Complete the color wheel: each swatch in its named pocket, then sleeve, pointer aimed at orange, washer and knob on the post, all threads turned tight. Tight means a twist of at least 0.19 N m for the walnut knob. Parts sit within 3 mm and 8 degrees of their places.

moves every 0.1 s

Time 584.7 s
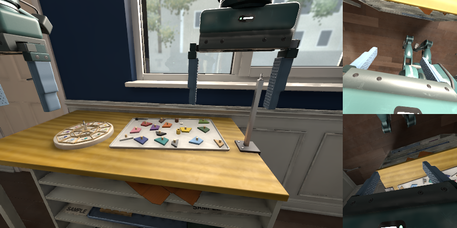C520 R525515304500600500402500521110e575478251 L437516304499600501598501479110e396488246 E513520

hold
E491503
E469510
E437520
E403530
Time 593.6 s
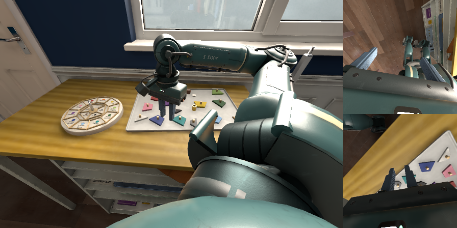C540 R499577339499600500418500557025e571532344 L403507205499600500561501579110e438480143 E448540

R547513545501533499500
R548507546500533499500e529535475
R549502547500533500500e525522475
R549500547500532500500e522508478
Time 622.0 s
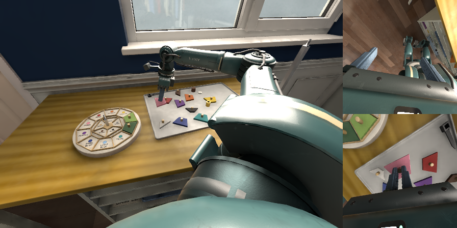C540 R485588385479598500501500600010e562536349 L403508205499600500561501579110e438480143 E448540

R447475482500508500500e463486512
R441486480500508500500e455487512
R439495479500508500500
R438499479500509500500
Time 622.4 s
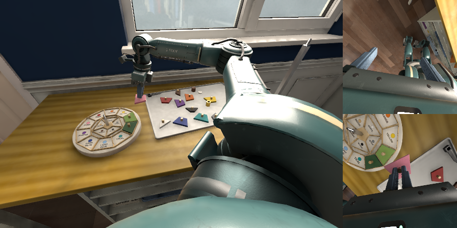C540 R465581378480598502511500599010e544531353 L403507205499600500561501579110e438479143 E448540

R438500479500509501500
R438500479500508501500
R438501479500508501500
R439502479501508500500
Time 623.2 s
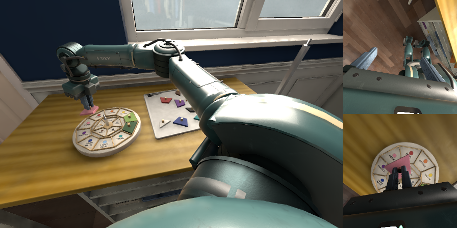C540 R412585360481598507534500594010e497530346 L403507205499600500561501579110e438479143 E448540

R480526494
R493520498
R500511501
hold
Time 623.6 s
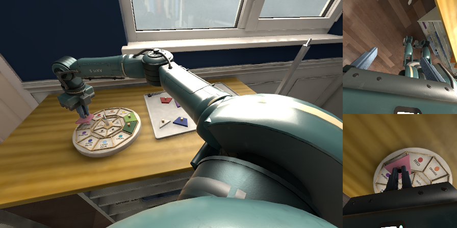C540 R407593358481598507535500593010e491535343 L403507205499600500561501579110e438479143 E448540

hold
hold
R498506497500499500500e498500499
R497512495e496501498
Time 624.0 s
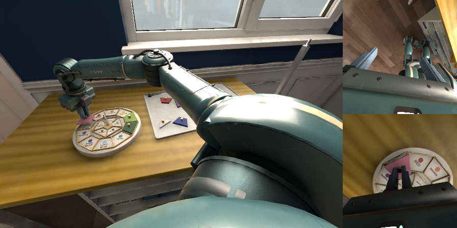C540 R406595358481598507535500594010e491535343 L403508205499600500561501579110e438480143 E448540

R497516495
R499515498
R500512499
R500508500
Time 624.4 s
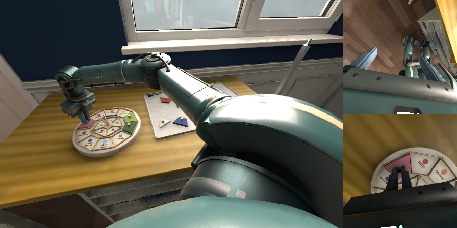C540 R406600357480598507535500594010e490537343 L403507205499600500561501579110e438479143 E448540

R500505500
hold
hold
hold
R500500500
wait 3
R500500500500500500515
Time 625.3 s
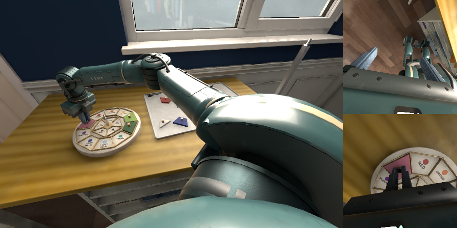C540 R406601357481598507535500594010e490537343 L403507205499600500561501579110e438479143 E448540

hold
hold
hold
hold
hold
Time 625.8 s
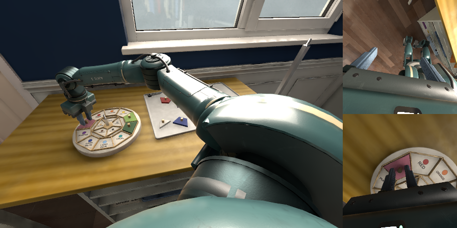C540 R406601357481598507535500594025e490537343 L403507205499600500561501579110e438479143 E448540

R500497500
R501489500
R506479500
R518469501500501499500
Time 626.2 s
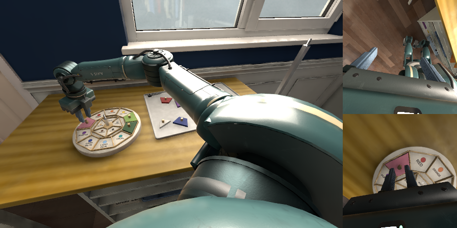C540 R408595357481598507535500594025e492535343 L403507205499600500561501579110e438479143 E448540

R533467502499503498500
R549474504498506496500
R560485504498508495500
R565494505498509495500
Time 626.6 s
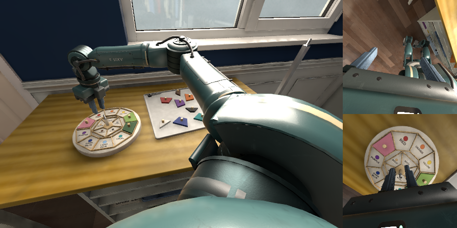C540 R425585358485599507541500591025e508528350 L403507205499600500561501579110e438479143 E448540

R567498505497509495500
R567500505497509495500
R567500504497509494500
R567501504497509494500
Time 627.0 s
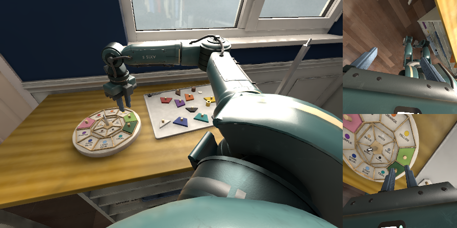C540 R455585360493600505554499584025e531529354 L403507205499600500561501579110e438479143 E448540

R567502505496508495500e554505496
R567504505496508495500e555508492
R564507505497508496500e553509488
R556513504498506497500e547512486
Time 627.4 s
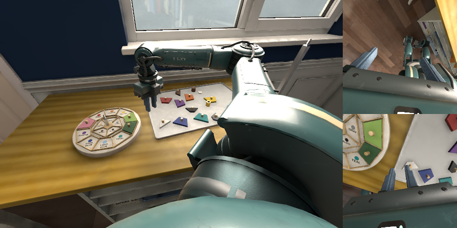C540 R482587362499600501563500577025e554532351 L403508205499600500561501579110e438480143 E448540

R543517503498503498500e535513488
R524519502
R508516501
R501509500
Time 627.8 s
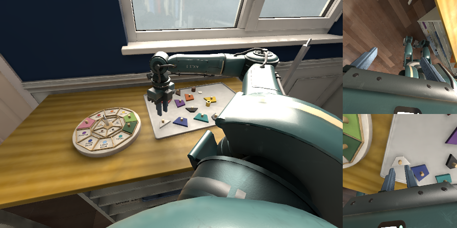C540 R491593363500600500564500577025e564536347 L403508205499600500561501579110e438479143 E448540

hold
hold
R500508501
R500517502
R501525502
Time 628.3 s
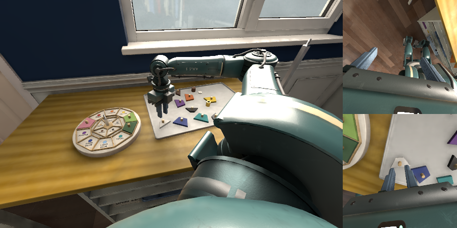C540 R491597363500600500564500577025e564536348 L403508205499600500561501579110e438480143 E448540

R501526501
R500521500
R500514500
R500507500
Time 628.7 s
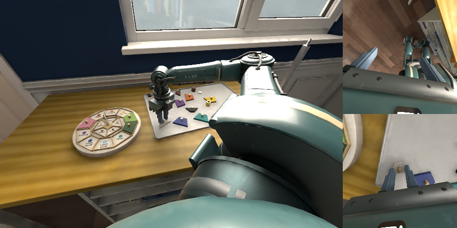C540 R491605363500600500564500577025e563538348 L403508205499600500561501579110e438480143 E448540

hold
hold
R500500500500500500475
hold
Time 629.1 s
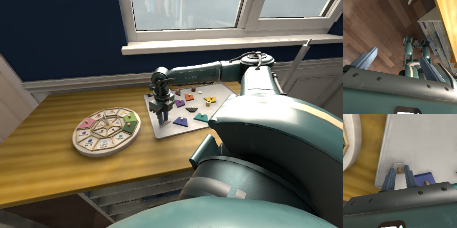C540 R491606363500600500564500577024e563538348 L403508205499600500561501579110e438480143 E448540

hold
hold
hold
hold
hold
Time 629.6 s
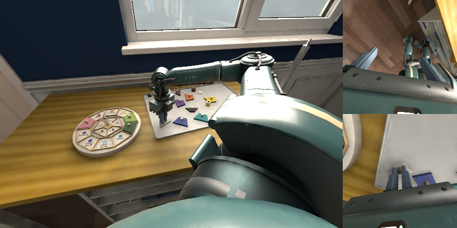C540 R491606363500600500564500577010e563538348 L403508205499600500561501579110e438480143 E448540

R500491500
R498481500500499500500
R491471500500493500500
R484467500500485500500
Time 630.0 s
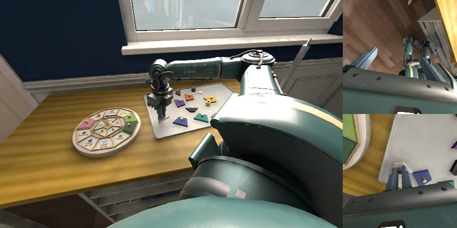C540 R489598363500600500559500581010e562537348 L403508205499600500561501579110e438479143 E448540

R478473500500474500500
R474482500500465500500e476489508
R471490500500459500500e474489508
R471493500501459500500e473491507
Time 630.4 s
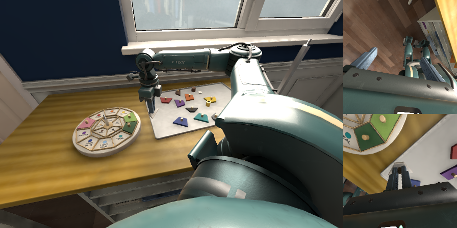C540 R478590364500600500513500599010e553533351 L403508205499600500561501579110e438480143 E448540

R471495499501459500500
R470497499500459500500
R470498500500459500500
R470499500500459500500
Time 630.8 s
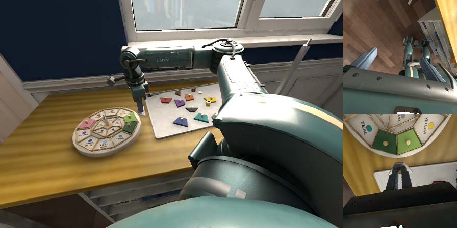C540 R467589363501600500462500592010e541531354 L403508205499600500561501579110e438479143 E448540

R471500500500459501500
R471500500500459501500e471497501
R470500500500458500500e470495499
R469500500500458500500
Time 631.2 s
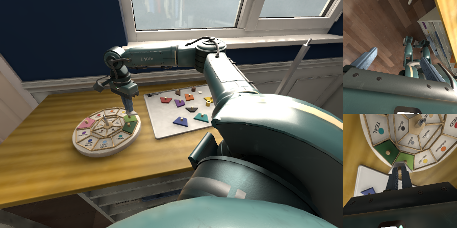C540 R455589363500600500417500555010e529529354 L403507205499600500561501579110e438479143 E448540

R470501500500458500500
R471501500500459501500
R470502500501459501500
R468504500501461500500
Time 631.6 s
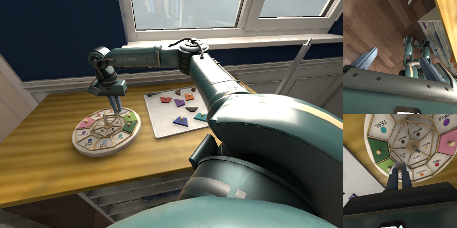C540 R440589363500600500400500492010e516530353 L403507205499600500561501579110e438479143 E448540

R465508500500471500500
R465512500500482500500
R476515500
R489515500501497501500
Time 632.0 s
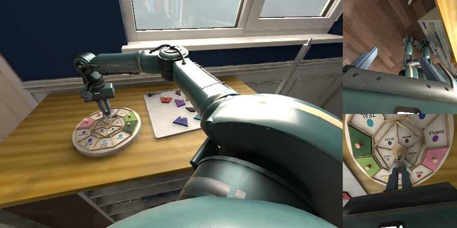C540 R429594363501600500405501469010e502533349 L403507205499600500561501579110e438479143 E448540

R498509500
R500504500
hold
hold
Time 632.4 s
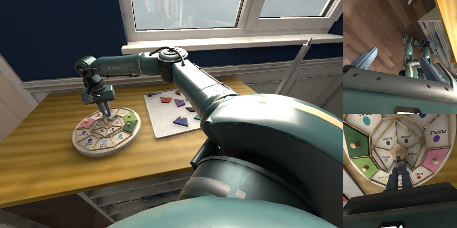C540 R428596363500600500405500469010e502534349 L403507205499600500561501579110e438479143 E448540

R500504500
R500509500499501499500
R500513500
R500512500
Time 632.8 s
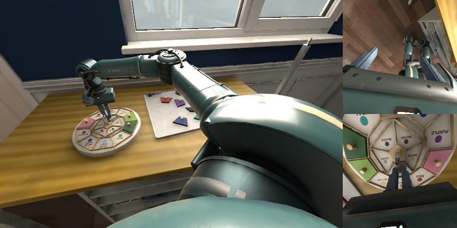C540 R428599363500600500405500469010e501536348 L403507205499600500561501579110e438479143 E448540

R501510501
hold
hold
R500502500500500500515
R500499500
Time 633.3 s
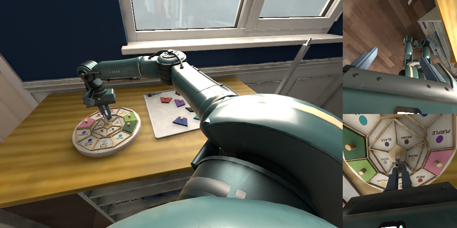C540 R428600363500600500405500469010e501536349 L403507205499600500561501579110e438479144 E448540

hold
hold
R500499499
hold
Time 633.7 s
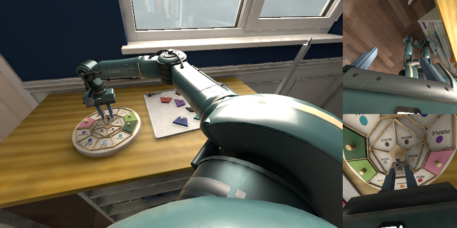C540 R428600363500600500405500469025e501536348 L403507205499600500561501579110e438479143 E448540

hold
hold
R500491500
R502482502501501500500
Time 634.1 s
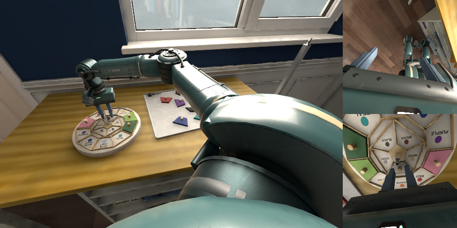C540 R428597363500600500405500469025e501536348 L403507205499600500561501579110e438479143 E448540

R511474509501503500500
R523472517501506500500e521484507
R536477527503513501500e534484510
R544486533504519501500
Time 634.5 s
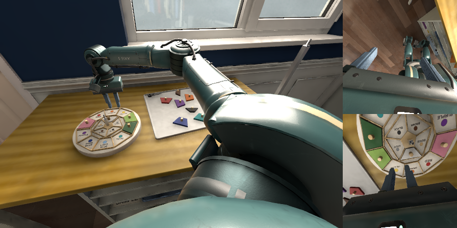C540 R439588371499600503402500482025e510530351 L403508205499600500561501579110e438479143 E448540

R549494537505523500500
R550497538505524500500
R549499537505523499500
R549500537505523499500
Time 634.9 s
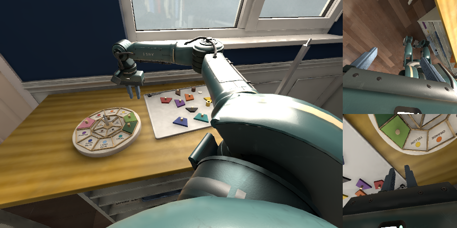C540 R460587387502599510401500516025e527530354 L403507205499600500561501579110e438479143 E448540

R548500537506523498500
R548501537506523498500
R549501538505523498500
R549503537504521498500
